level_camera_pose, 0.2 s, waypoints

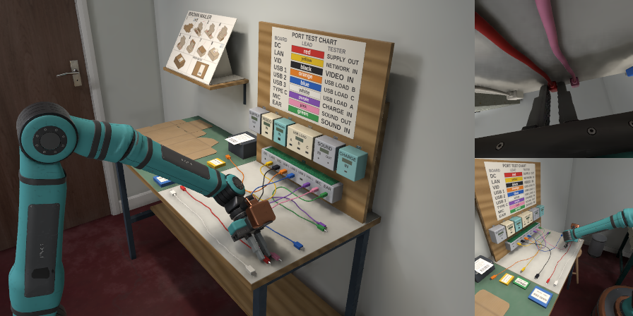R 73 764 922, 47 58 -66, 82 0 58, 12. Base. Camera 781, 0 44 90, 100 1 0
R518691481547558434582500558012 B500500500

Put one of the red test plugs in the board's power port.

R518689481546558433582501557000
